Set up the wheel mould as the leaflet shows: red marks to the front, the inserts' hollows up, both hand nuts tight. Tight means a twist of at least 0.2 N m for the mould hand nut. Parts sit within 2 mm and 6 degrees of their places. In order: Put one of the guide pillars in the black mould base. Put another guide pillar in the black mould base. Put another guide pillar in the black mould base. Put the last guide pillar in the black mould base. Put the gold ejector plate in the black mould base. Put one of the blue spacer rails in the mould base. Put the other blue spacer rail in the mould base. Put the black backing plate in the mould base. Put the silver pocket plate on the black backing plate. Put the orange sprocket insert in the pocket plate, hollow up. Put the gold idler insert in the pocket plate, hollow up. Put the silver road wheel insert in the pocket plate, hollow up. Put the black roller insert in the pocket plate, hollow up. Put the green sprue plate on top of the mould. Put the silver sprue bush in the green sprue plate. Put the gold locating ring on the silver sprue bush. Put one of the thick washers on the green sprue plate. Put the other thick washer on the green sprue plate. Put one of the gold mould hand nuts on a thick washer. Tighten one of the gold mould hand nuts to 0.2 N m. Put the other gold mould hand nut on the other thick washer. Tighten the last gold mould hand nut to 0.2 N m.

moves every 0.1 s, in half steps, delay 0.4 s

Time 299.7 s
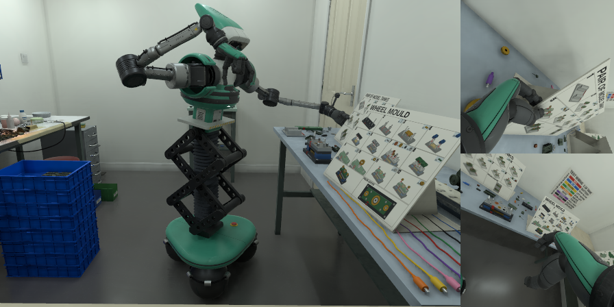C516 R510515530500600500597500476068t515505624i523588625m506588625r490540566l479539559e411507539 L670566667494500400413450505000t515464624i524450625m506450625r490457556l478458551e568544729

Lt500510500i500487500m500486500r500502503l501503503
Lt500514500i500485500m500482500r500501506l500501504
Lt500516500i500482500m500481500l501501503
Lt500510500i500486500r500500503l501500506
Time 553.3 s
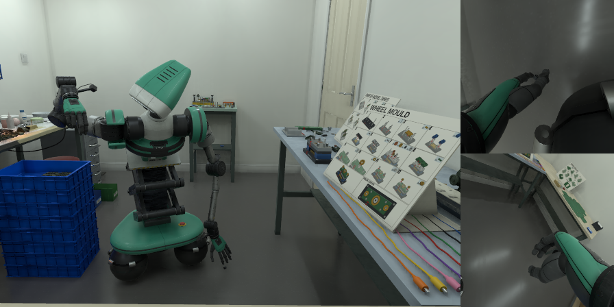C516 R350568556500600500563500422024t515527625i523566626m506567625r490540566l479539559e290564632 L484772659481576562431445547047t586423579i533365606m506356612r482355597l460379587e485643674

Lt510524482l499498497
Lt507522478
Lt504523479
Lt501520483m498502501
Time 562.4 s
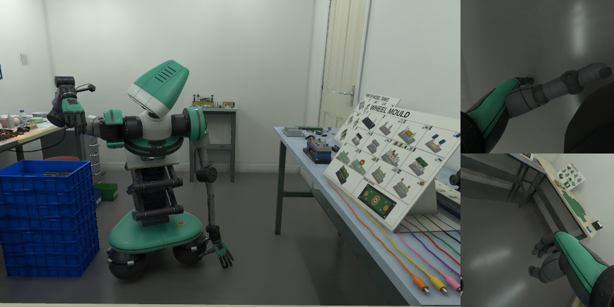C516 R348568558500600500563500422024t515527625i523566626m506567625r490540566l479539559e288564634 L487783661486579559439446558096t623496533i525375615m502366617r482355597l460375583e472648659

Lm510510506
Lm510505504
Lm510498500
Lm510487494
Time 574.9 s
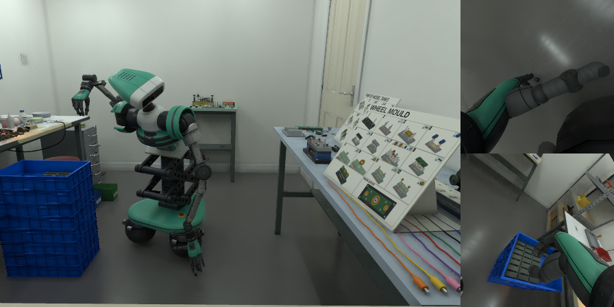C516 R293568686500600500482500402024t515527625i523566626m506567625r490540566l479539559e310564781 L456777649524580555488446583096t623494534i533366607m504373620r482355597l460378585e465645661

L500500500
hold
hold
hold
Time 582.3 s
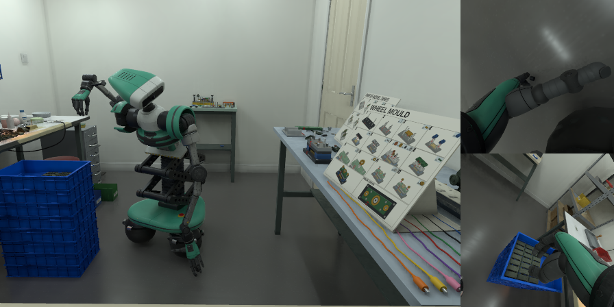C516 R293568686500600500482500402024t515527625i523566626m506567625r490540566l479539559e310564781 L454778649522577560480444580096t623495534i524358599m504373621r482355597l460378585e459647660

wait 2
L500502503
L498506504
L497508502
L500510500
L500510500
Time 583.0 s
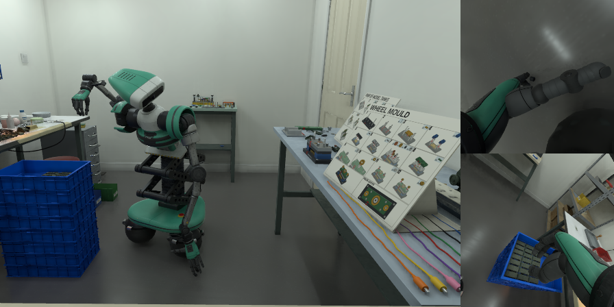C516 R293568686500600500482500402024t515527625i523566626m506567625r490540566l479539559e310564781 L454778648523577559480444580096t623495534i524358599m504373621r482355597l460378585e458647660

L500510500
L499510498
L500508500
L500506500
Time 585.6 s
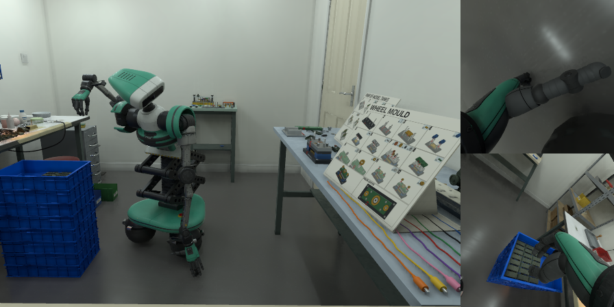C516 R293568686500600500482500402024t515527625i523566626m506567625r490540566l479539559e310564781 L453783649523577559480444580096t623496534i524362603m504374621r482355597l460378585e444648656

Li497509506m503495497
Li495505503m505494497
Li494497497m507494497
Li492493494m508495498
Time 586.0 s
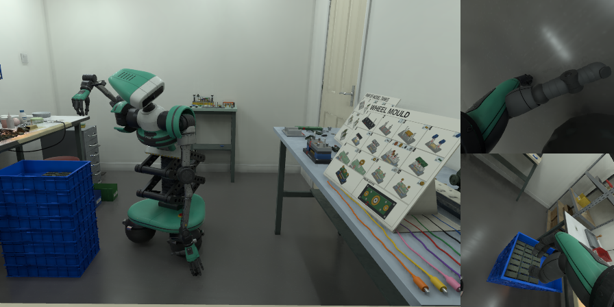C516 R293568686500600500482500402024t515527625i523566626m506567625r490540566l479539559e310564781 L453783649522577559480444581096t623496534i526370611m503375621r482355597l460378585e443648656

Li490491492m510497500
Li490489490m511501501
Li490493493m510504503
Li492499498m509507502
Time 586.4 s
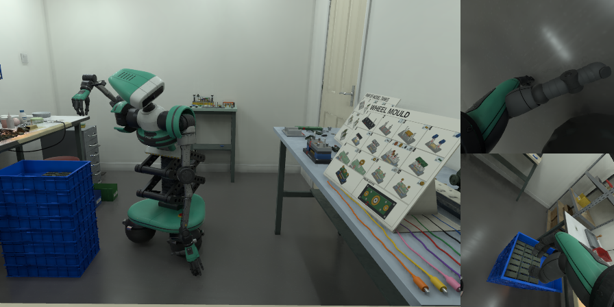C516 R293568686500600500482500402024t515527625i523566626m506567625r490540566l479539559e310564781 L453783649523577559480444581096t623496534i526372612m503371619r482355597l460378585e443648656

Li498508508m504505501
Li499507507m500501499
Lm496497498
Li497503502m496496498
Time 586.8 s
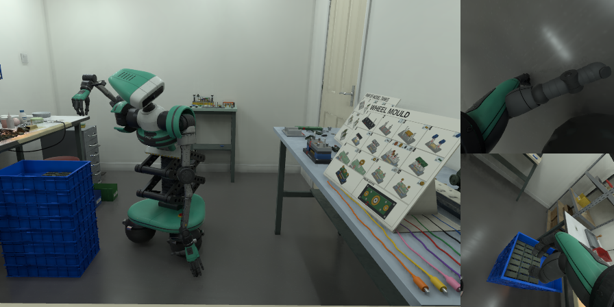C516 R293568686500600500482500402024t515527625i523566626m506567625r490540566l479539559e310564781 L454783649523578559480445581096t623496534i518359600m507373622r482355597l460378585e443648656

Lm497497499
hold
hold
hold
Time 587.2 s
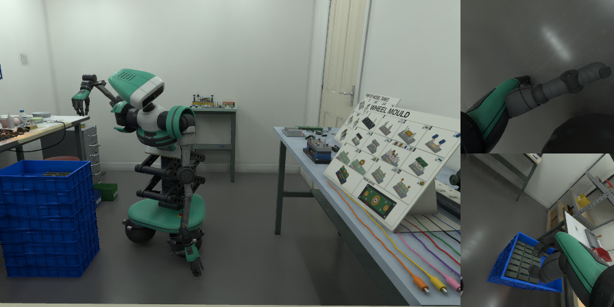C516 R293568686500600500482500402024t515527625i523566626m506567625r490540566l479539559e310564781 L453783649523577559480444580096t623496534i519366607m506376621r482355597l460378585e443648656

hold
hold
hold
hold
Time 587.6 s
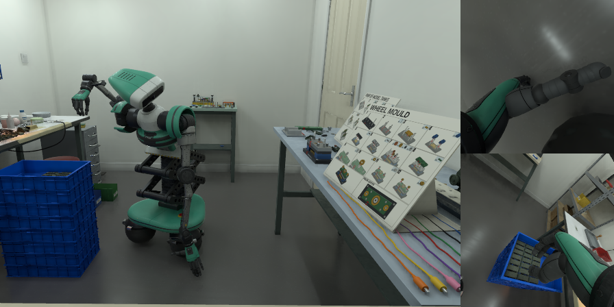C516 R293568686500600500482500402024t515527625i523566626m506567625r490540566l479539559e310564781 L453783649523577559480444580096t623496534i517367608m504374621r482355597l460378585e443648656

hold
hold
hold
hold
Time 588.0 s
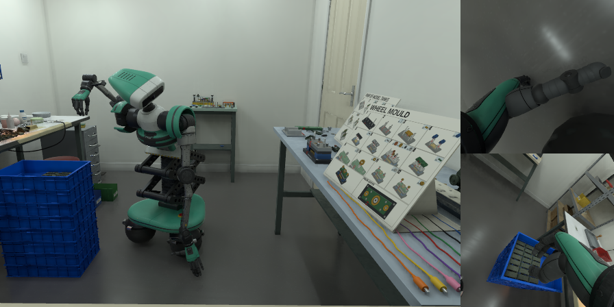C516 R293568686500600500482500402024t515527625i523566626m506567625r490540566l479539559e310564781 L453783649523577559480444580096t623496534i517367608m504374621r482355597l460378585e443648656

L500496497
L502488499
L501478502
L498470501
L500466500501500502500e569484508
L500466500
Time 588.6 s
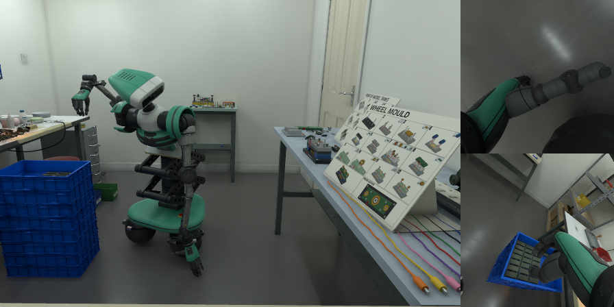C516 R293568686500600500482500402024t515527625i523566626m506567625r490540566l479539559e310564781 L454782649523577559480444580096t623496534i517367608m504374621r482355597l460378585e449648657

L501474502
L498484501
L500492500
hold
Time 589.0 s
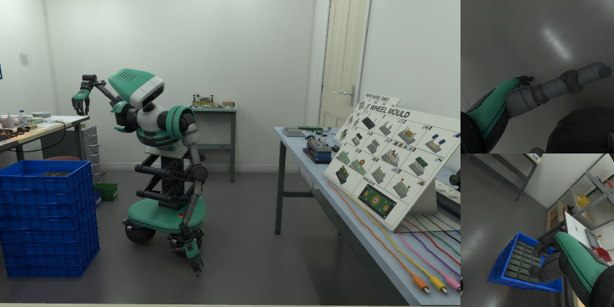C516 R293568686500600500482500402024t515527625i523566626m506567625r490540566l479539559e310564781 L454775649523577559481444580096t623496534i517367608m503374621r482355597l460378585e465645660

hold
hold
Li507492492
Li508492493
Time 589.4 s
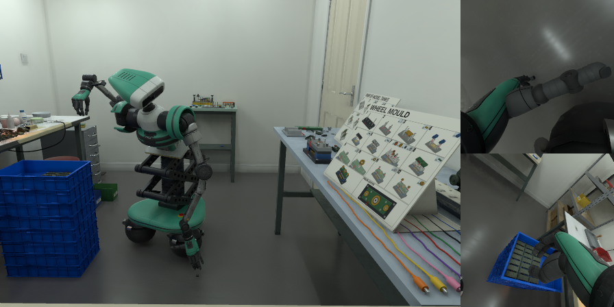C516 R293568686500600500482500402024t515527625i523566626m506567625r490540566l479539559e310564781 L454772649522577560480444580096t623496534i517367608m504374621r482355597l460378585e468644660

Li508492492
hold
hold
hold
hold
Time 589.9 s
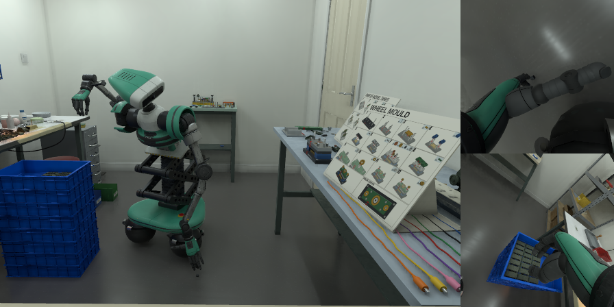C516 R293568686500600500482500402024t515527625i523566626m506567625r490540566l479539559e310564781 L454772649522577560480443580096t623496534i524360601m504374621r482355597l460378585e468644660

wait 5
Li499502502
hold
Li499502502
Li500502502
Li500502502
Li500502502
Li500502502
Li500502502
Li500502502
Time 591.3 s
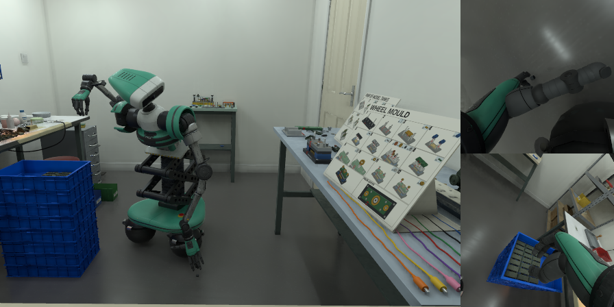C516 R293568686500600500482500402024t515527625i523566626m506567625r490540566l479539559e310564781 L454772649522577560481443580096t623496534i525361602m504374621r482355597l460378585e468644660

Li500502502
Li500502502
Li500502502
Li500502502
Li500502502
Li500502502
Li500502502
hold
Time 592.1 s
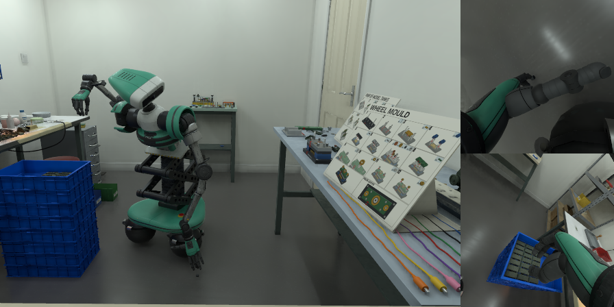C516 R293568686500600500482500402024t515527625i523566626m506567625r490540566l479539559e310564781 L454772649522577560480443580096t623496534i525366606m504374621r482355597l460378585e468644660

hold
hold
hold
hold
hold
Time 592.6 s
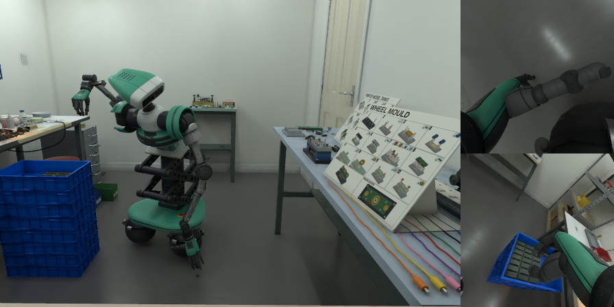C516 R293568686500600500482500402024t515527625i523566626m506567625r490540566l479539559e310564781 L454772649522577560480443580096t623496534i525368609m504374621r482355597l460378585e468644660

Li501495496
Li501496497
hold
Li500498498
Li500498498
hold
Li500498498
Li500498498
hold
Li500498498
Li500498498
hold
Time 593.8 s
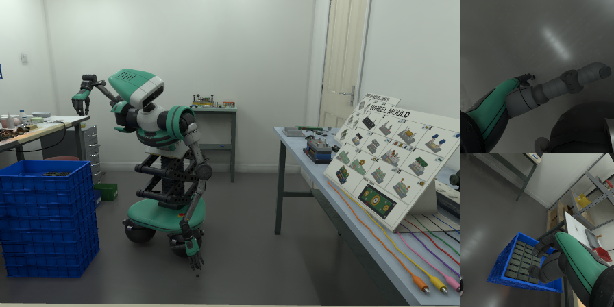C516 R293568686500600500482500402024t515527625i523566626m506567625r490540566l479539559e310564781 L454772649522577560480443580096t623496534i526362604m504374621r482355597l460378585e468644660

Li500498498
Li501498498 B506500504
B516500512
Li500498498 B525500519
Li500498498 B529500523
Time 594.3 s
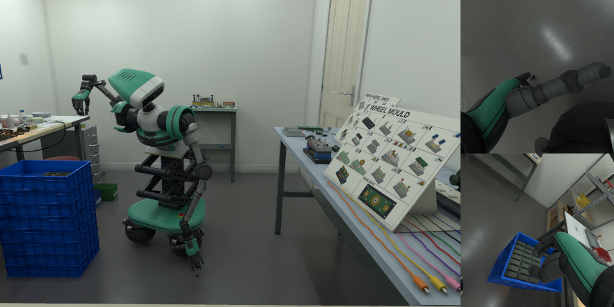C516 R293568686500600500482500402024t515527625i523566626m506567625r490540566l479539559e310564781 L454772649522577560480443580096t623496534i526359601m504374621r482355597l460378585e468644660

Li500498498 B527501521
L500498500i500498498 B520501516
Li500498498
Li500498498
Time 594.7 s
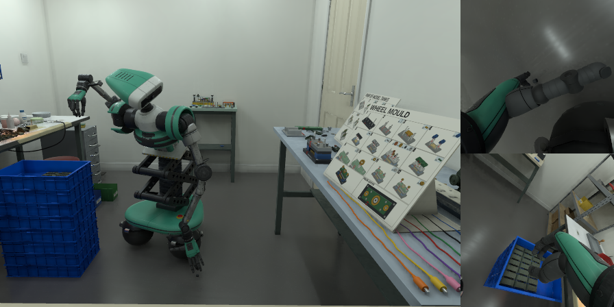C516 R291568672500600500487500401024t515527625i523566626m506567625r490540566l479539559e304564768 L453773643519577561477443579096t623496534i526357598m504374621r482355597l460378585e467644655

hold
Li500499498
Li500501500
Li500502502
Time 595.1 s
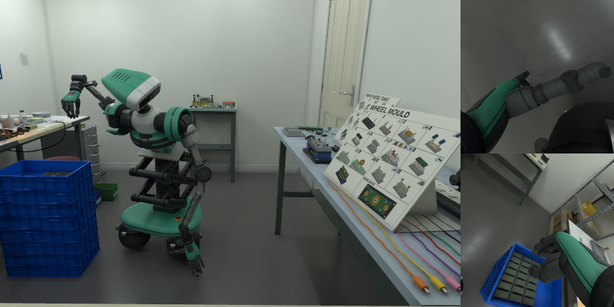C516 R291568664500600500490500401024t515527625i523566626m506567625r490540566l479539559e301563760 L454772640518577561474443578096t623496534i527355596m504374621r482355597l460378585e467644652

Li500502503
hold
hold
hold
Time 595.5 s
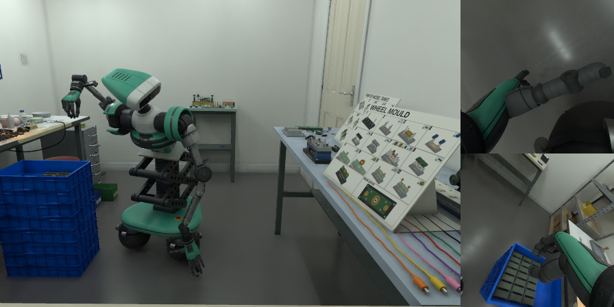C516 R290568664500600500490500401024t515527625i523566626m506567625r490540566l479539559e301564760 L454772640518577561474443578096t623496534i527356596m504374621r482355597l460378585e467644652

L500500500500498500500i500500499
L497500499500494500500
L496502500501490502500i500501500
L496502500501486502500i500500501
L495502499501480502500i500501501
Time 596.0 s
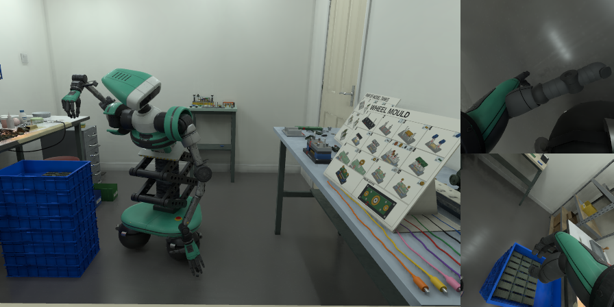C516 R290568664500600500490500401024t515527625i523566626m506567625r490540566l479539559e301564760 L454772640518577561474443578096t623496534i527357598m504374621r482355597l460378585e467644652

L493504500499476503500i500500501
L491504501499474503500i500500499
L491504501499472503500
L491504501500472504500i500498498
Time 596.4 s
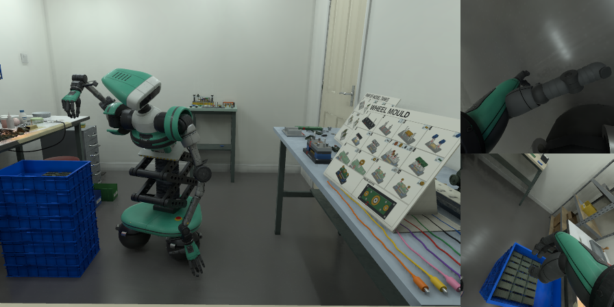C516 R290568664500600500490500401024t515527625i523566626m506567625r490540566l479539559e301564760 L453773640511577563468443575096t623496534i527357598m504374621r482355597l460378585e466644652

L491506501500470504500i500498498
L491506501499470503500
L491504501499472503500i500498498
L494504501501474502500i500498498
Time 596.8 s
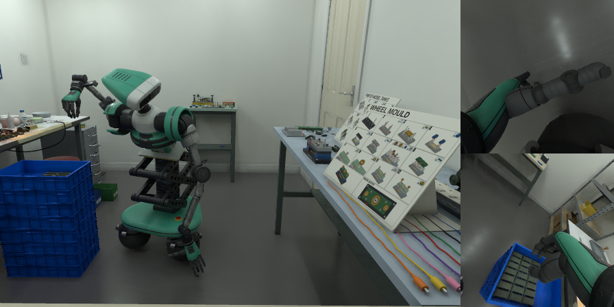C516 R290568664500600500490500401024t515527625i523566626m506567625r490540566l479539559e301564760 L450774640497577564455442568096t623496534i526359600m504374621r482355597l460378585e464645653

L491504501501476502500
L491504501499480503500i500498498
L493502500499484503500i500499499
L498502501498488501500
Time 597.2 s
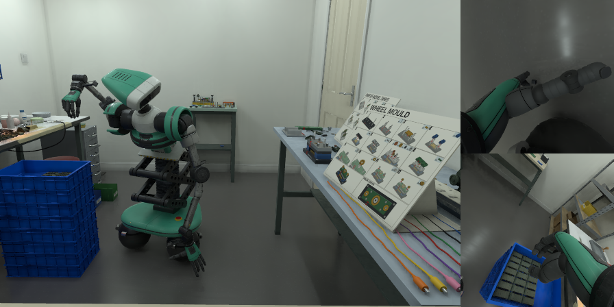C516 R290568664500600500490500401024t515527625i523566626m506567625r490540566l479539559e301564760 L448775640481576562443440556096t623496534i526357597m504374621r482355597l460378585e462646653

L498502501500492500500i500499498
L500500500500496500500i500499499
Li500499498
hold
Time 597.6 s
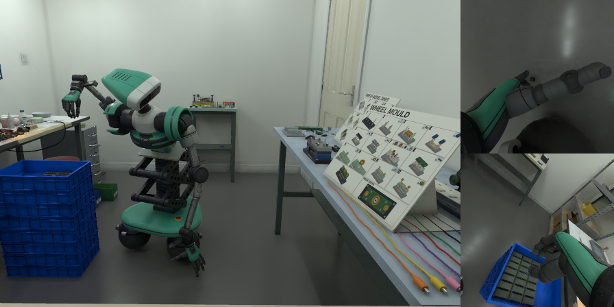C516 R290568664500600500490500401024t515527625i523566626m506567625r490540566l479539559e301564760 L446776640471576558436439547096t623496534i526355595m504374621r482355597l460378585e461646653

hold
hold
Li501498498
hold
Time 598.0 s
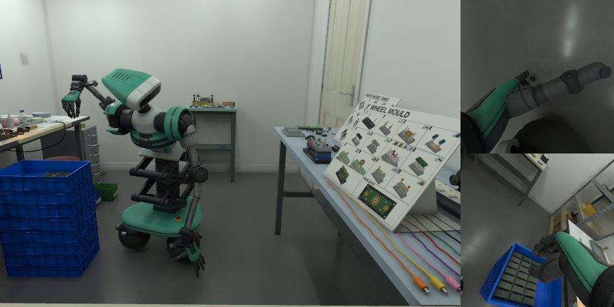C516 R290568664500600500490500401024t515527625i523566626m506567625r490540566l479539559e301564760 L446776640470576557435440546096t623496534i526355596m504374621r482355597l460378585e461646653

hold
L500504500
L501508502i500500501
L500512500
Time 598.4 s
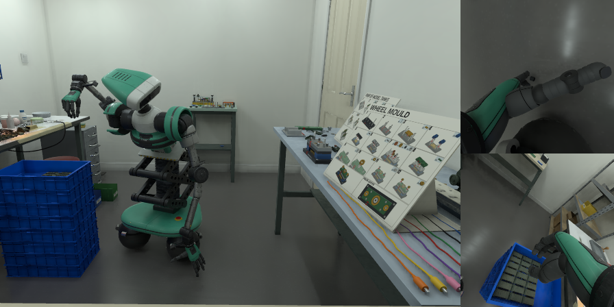C516 R290568664500600500490500401024t515527625i523566626m506567625r490540566l479539559e301564760 L446776640470576557435440546096t623496534i527355595m504374621r482355597l460378585e461646653

L499514498
L500514500i500498498
L498512501i500498498
L500510500i500498498
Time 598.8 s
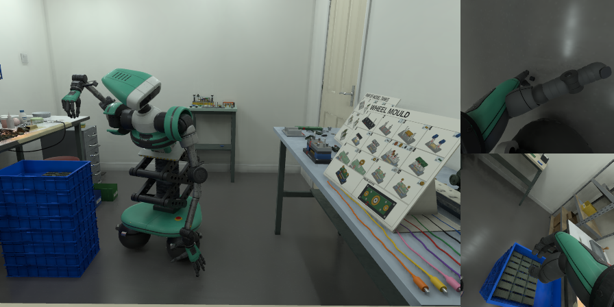C516 R290568664500600500490500401024t515527625i523566626m506567625r490540566l479539559e301564760 L446778640470576557435439546096t623496534i527355596m504374621r482355597l460378585e458647652

L500510500
L500508500
L498506501i500501501
Li500502502
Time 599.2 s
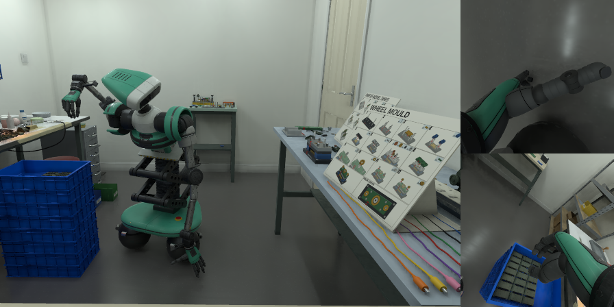C516 R290568664500600500490500401024t515527625i523566626m506567625r490540566l479539559e301564760 L446781640469576557435439546096t623496534i527354595m504374621r482355597l460378585e452648649

Li500502502
Li500502503m501499499
Lm502498499
hold
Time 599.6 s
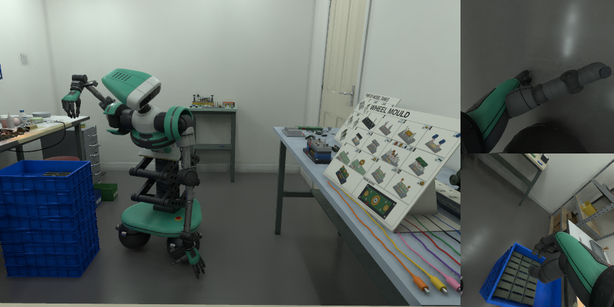C516 R290568664500600500490500401024t515527625i523566626m506567625r490540566l479539559e301564760 L446782640470576557435440546096t623496534i527355596m503374621r482355597l460378585e446648645

Li500498498m502497499
Li500498498
hold
Li500498498m502496498
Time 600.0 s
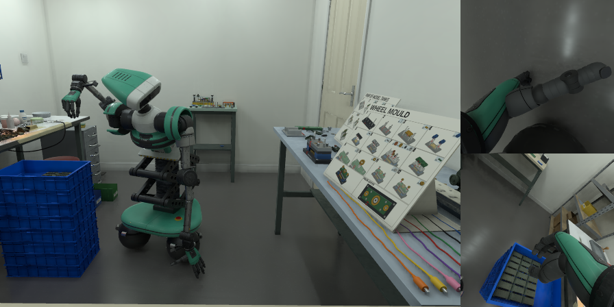C516 R290568664500600500490500401024t515527625i523566626m506567625r490540566l479539559e301564760 L446782640470576557435440546096t623496534i527357598m504374621r482355597l460378585e446648645

Li500499499m501496498
hold
Li500499498m501495498
L499498498i500499499m501495497
Li500499498m500495497
hold
Lm500499500
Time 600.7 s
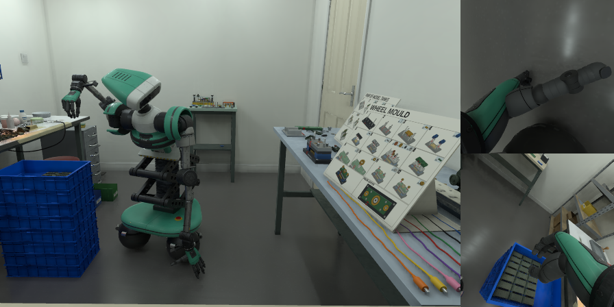C516 R290568664500600500490500401024t515527625i523566626m506567625r490540566l479539559e301564760 L446782640470576557434440546096t623496534i527355595m504374621r482355597l460378585e445648645

Lm500502501
Li499502503m500505503
Li499504505m500506503
Li499504505m500503502
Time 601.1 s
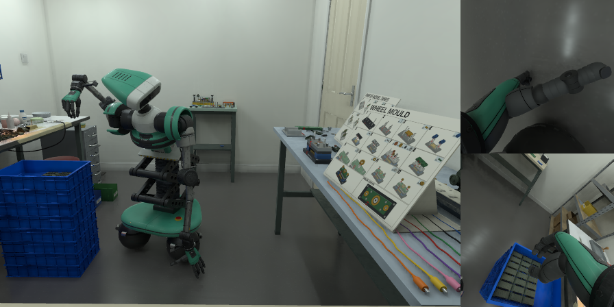C516 R290568664500600500490500401024t515527625i523566626m506567625r490540566l479539559e301564760 L446782640470576557435440546096t623496534i527356597m504370619r482355597l460378585e447648645

Li499505505m500499500
Li499505505m500498499
Li499505505m500498499
Li499504504m500499499
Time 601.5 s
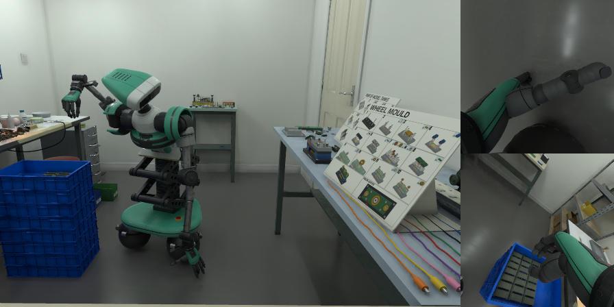C516 R290568664500600500490500401024t515527625i523566626m506567625r490540566l479539559e301564760 L446782640470576557435440546096t623496534i526360601m504376622r482355597l460378585e447648645

Li499505505m500498498
Li499503503
Li498501501m502496497
Li498499499m503496498
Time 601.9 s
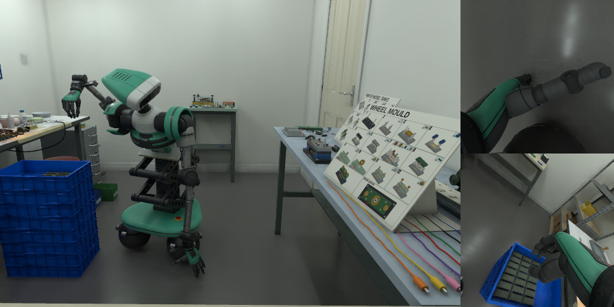C516 R290568664500600500490500401024t515527625i523566626m506567625r490540566l479539559e301564760 L446782639470576557435440546096t623496534i525364606m504374621r482355597l460378585e447648645

Li497498498m504496498
Li497498498m504498499
Li496498498m504499500
Li496498498m504500501
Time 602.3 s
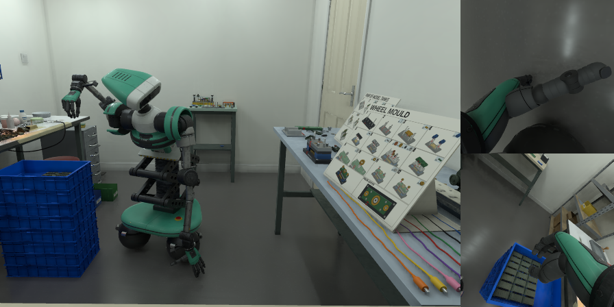C516 R290568664500600500490500401024t515527625i523566626m506567625r490540566l479539559e301564760 L446782639470576557435440546096t623496534i525365607m503374620r482355597l460378585e447648646

Li496498498m504502502
Lm504501501
Li499500500m502499500
Li499500500m500495498
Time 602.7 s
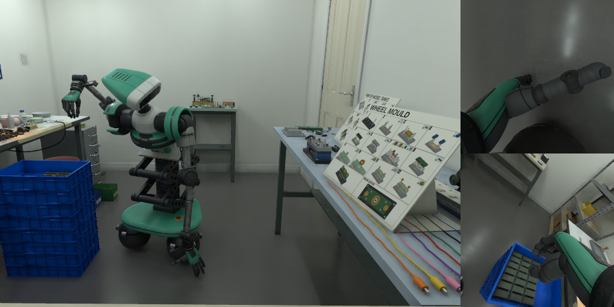C516 R290568664500600500490500401024t515527625i523566626m506567625r490540566l479539559e301564760 L446782640470576557435440546096t623496534i524363605m504374621r482355597l460378585e447648646

Lm498494497
Li499500500m497495497
Lm496497498
Li499500500m497498498
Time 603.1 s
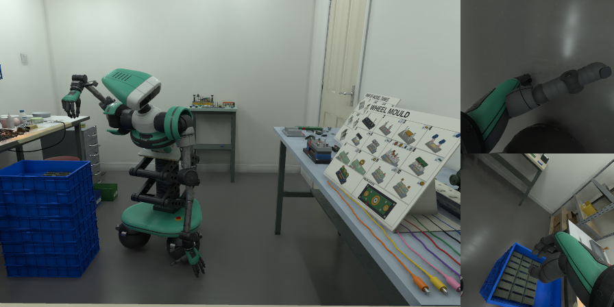C516 R290568664500600500490500401024t515527625i523566626m506567625r490540566l479539559e301564760 L446782639470576557435440546096t623496534i523362603m506376622r482355597l460378585e447648645

Lm500498498
L502498499i499500500m502500500
L502496499m503501501
L500494500m504503502
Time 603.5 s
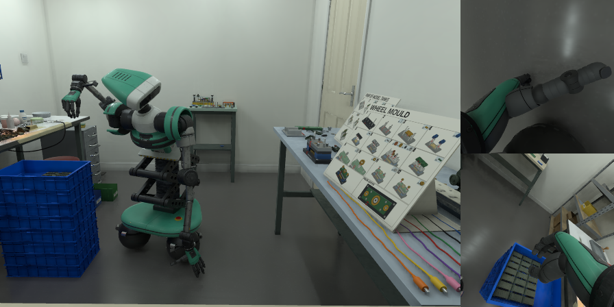C516 R290568664500600500490500401024t515527625i523566626m506567625r490540566l479539559e301564760 L446782639470576557435440546096t623496534i522361603m501372620r482355597l460378585e447648645

L498490501i499500499m504504502
L500488500m502501501
L501488502m499499500
L500492500
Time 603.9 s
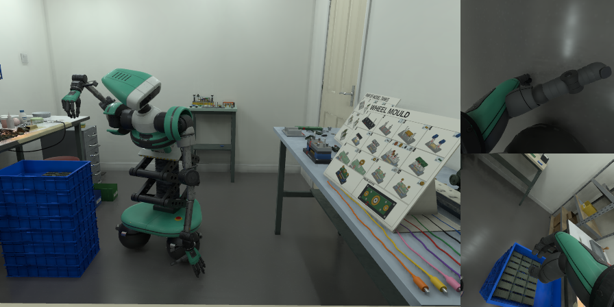C516 R290568664500600500490500401024t515527625i523566626m506567625r490540566l479539559e301564760 L446781639470576557435440546096t623496534i522361603m504373620r482355597l460378585e450648647

L500496500
hold
hold
Lm500500499
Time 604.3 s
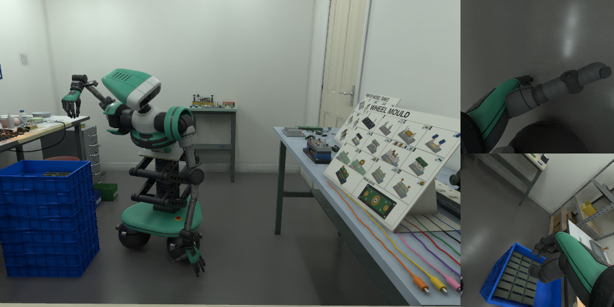C516 R291568664500600500490500401024t515527625i523566626m506567625r490540566l479539559e301564760 L446779639470576557435440546096t623496534i521364605m505374621r482355597l460378585e455647651

hold
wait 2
L500494500
L500488500
L502478499
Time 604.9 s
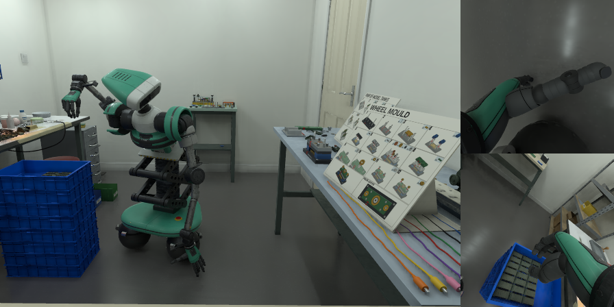C516 R290568664500600500490500401024t515527625i523566626m506567625r490540566l479539559e301564760 L446779639470576557435440546096t623496534i521364605m504374620r482355597l460378585e456647651

L499470498e547486517
L500468500
L500470500
L500476500
